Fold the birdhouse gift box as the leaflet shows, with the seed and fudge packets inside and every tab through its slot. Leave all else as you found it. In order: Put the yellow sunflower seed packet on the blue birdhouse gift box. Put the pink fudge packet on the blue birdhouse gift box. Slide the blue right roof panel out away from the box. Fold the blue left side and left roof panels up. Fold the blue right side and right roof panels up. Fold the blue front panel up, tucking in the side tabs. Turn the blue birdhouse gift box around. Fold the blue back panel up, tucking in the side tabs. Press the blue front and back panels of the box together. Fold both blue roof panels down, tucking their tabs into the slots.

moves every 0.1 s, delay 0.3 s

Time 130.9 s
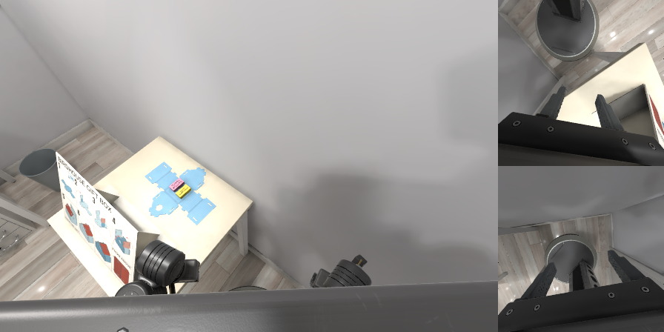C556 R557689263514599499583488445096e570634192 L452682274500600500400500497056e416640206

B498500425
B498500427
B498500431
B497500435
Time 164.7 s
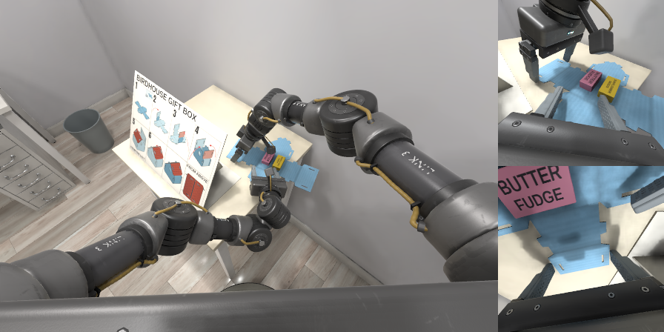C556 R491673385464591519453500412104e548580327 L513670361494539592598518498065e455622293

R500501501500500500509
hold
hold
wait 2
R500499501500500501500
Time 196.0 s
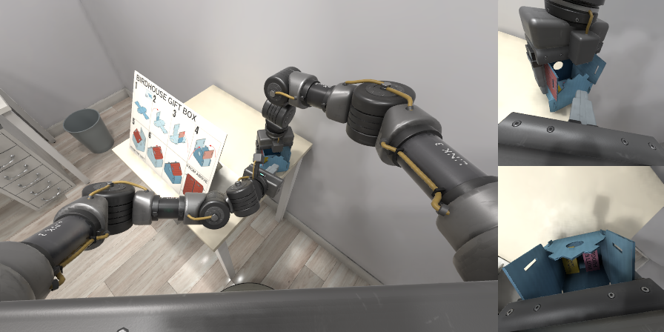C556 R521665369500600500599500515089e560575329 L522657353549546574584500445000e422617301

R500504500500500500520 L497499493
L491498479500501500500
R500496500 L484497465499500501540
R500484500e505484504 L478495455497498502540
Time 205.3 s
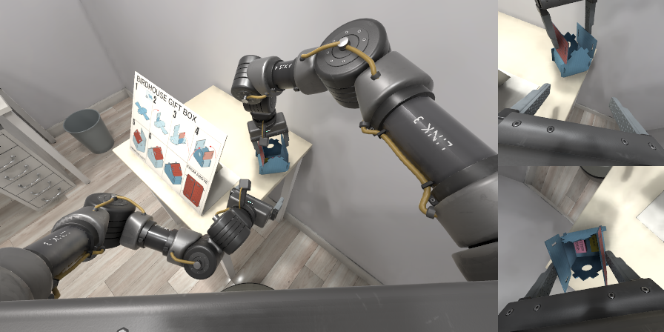C556 R520651369525597503404525487080e541552329 L511654329542553573587500450109e419622296

R498504499500500502485
R500502500499500506500
R503501501498500510490
R505501501498500513500 L501500500
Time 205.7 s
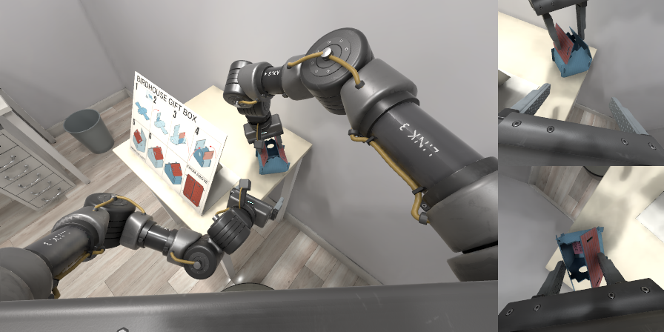C556 R518652369528596504405528487053e536554328 L511654329542553573587500450109e419622296

R505501501498500514494
R505500501498500514500
R504500500498500512497
R504500500499500509500
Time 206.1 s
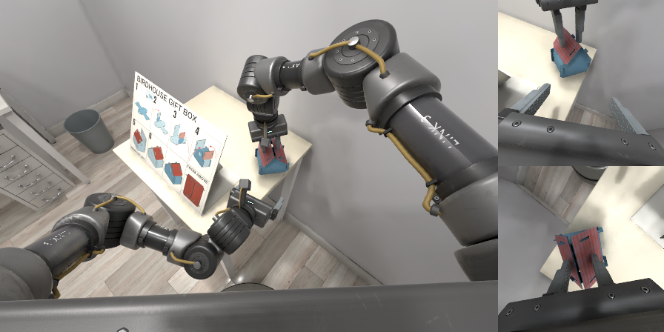C556 R519652369513599502402513487033e549552331 L511654329542553573587500450109e419622296

R503501500499500505497
R502501500499500504500
R500503500499500503500
R500503500500500499500
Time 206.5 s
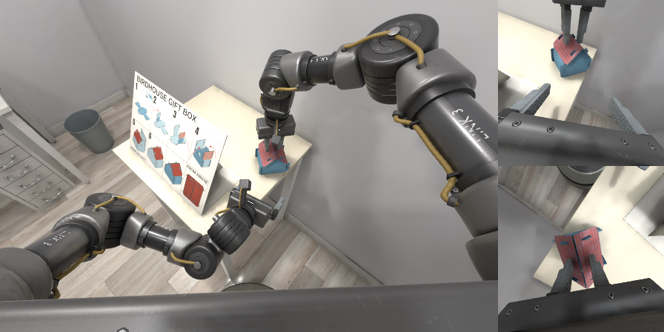C556 R520652369501600501401501487028e558551332 L511654329542553573587500450109e419622296

R500504500501500493500
R500504500501500490500
R500504500501500490500
R501504500501500494503
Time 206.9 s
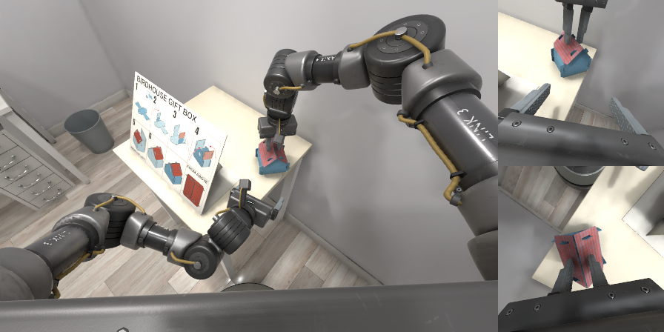C556 R520652369501600500401501486028e558552332 L511654329542553573587500450109e419622296

R501502500
R502493500
R503482499500500500522
R506470495500500502500
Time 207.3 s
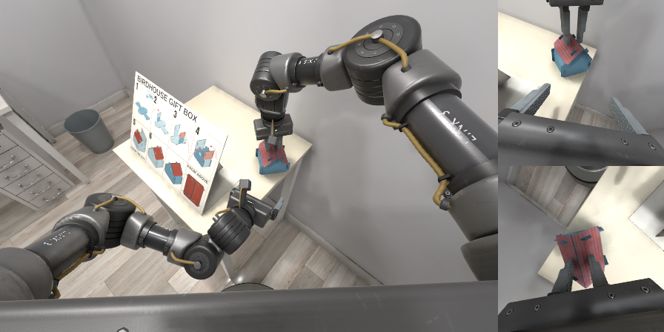C556 R521652369510599502401510487028e553552332 L511654329542553573587500450109e420622296

R511466489499500505540
R520466483498500509540
R526469480498500511540
R525474481498500510532e556479492
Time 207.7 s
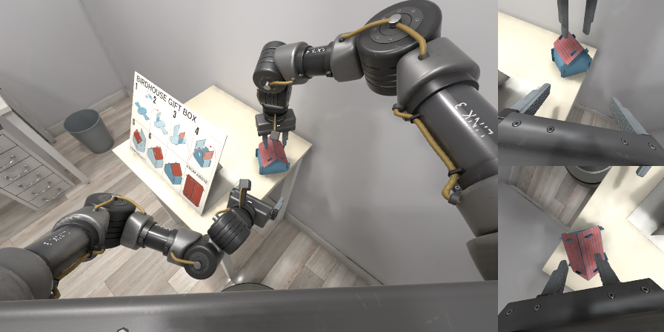C556 R523643367507600501401507487064e560544332 L511654329542553573587500450109e420622296

R518480485498500508500
R509489491
hold
R500500499
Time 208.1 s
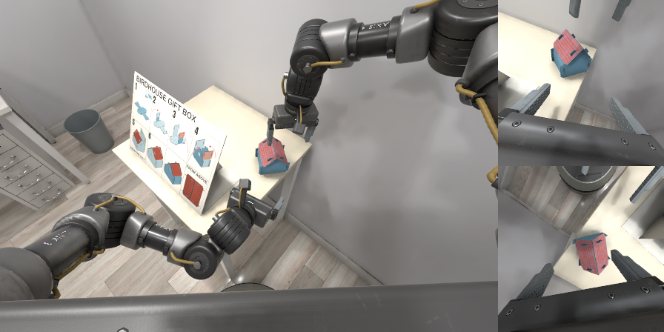C556 R530633361496600500401496486110e576537330 L510654329542553573587500450109e418621296

hold
hold
hold
hold
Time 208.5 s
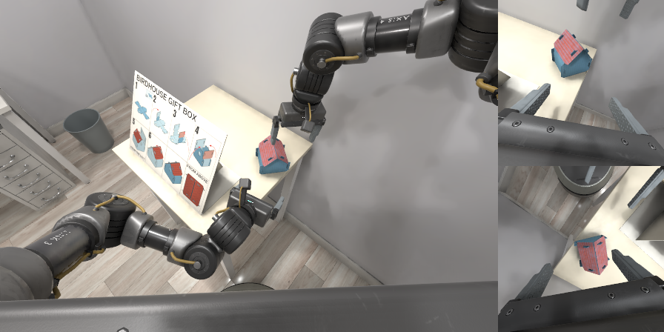C556 R532631359493600499401493486110e583535328 L511653329542553573587500450109e419622296

hold
hold
hold
hold
hold
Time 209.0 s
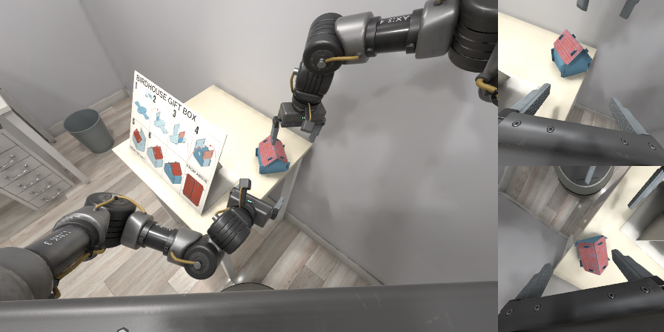C556 R532631359493600499401493487110e583535328 L511653329542553573587500450109e419622296

hold
hold
hold
hold
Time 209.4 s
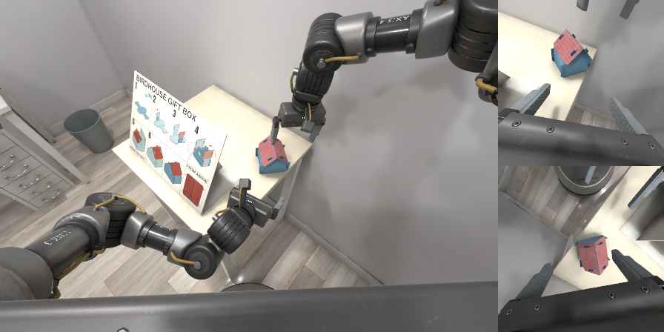C556 R532631359493600499401493487110e583535328 L511653329542553573587500450109e419622296

hold
hold
hold
hold
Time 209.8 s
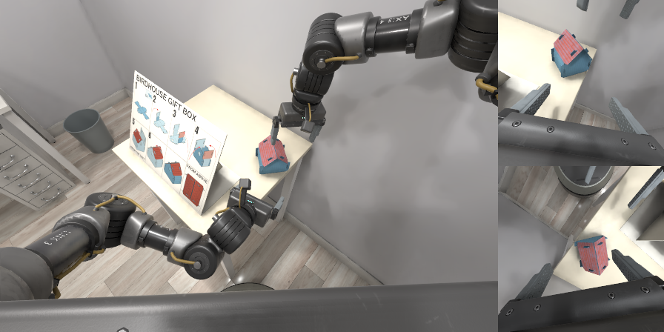C556 R532631359493600499401493487110e583535328 L511653329542553573587500450109e419622296

done
